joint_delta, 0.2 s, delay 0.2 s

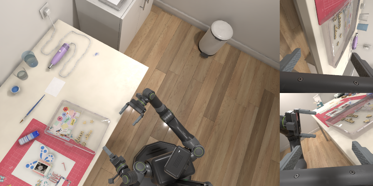R joints 106 -8 46 103 -86 -17, 431 246 807, -52 84 -16, 83 45 -34, 110. L joints 63 141 115 116 -88 -44, 261 415 799, 79 35 -50, 46 21 87, 110. Torso joints 32. Camera 192 449 2116, 27 -24 -93, -30 -94 15

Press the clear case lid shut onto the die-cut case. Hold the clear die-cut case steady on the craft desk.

done
